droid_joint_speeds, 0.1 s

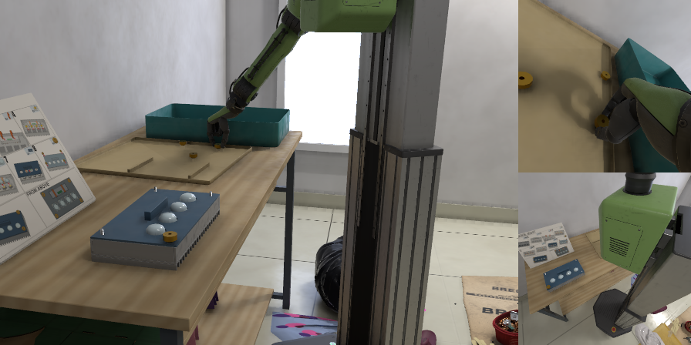R joints -47 60 76 -18 100, 187 -618 21, -1 1 -100, 63 -78 -1, 11, tips 15 29 124, 15 66 125, 6 44 72, -10 40 64. Torso joints 843. Base. Camera 624 1163 461, -30 -91 -28, -95 31 2

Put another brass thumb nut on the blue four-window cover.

[-0.21, 0.21, 0.16, -0.06, 0.27, 1.00, 0.003, 0.009, 0.002, 0.000, 0.000, 0.000, 0.001, 0.002, -0.017, 0.000, 0.000, -0.018, 0.001, 0.000, 0.000, 0.00]
